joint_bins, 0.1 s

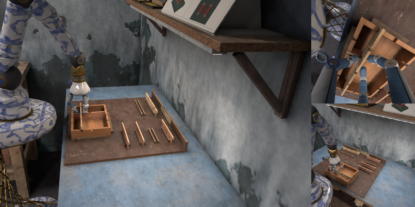R joints 15 12 26 140 -15 30 27, 347 39 74, 1 -4 -100, 100 -4 1, 27, tips 0 -23 147, 18 10 146, -18 11 146. Torso joints 567. Base. Camera 359 -1172 666, 26 87 -42, 96 -26 6

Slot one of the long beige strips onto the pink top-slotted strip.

131 122 130 126 135 135 120 52 128 129 128 128 128 128 128 128 128 128 128 128 128
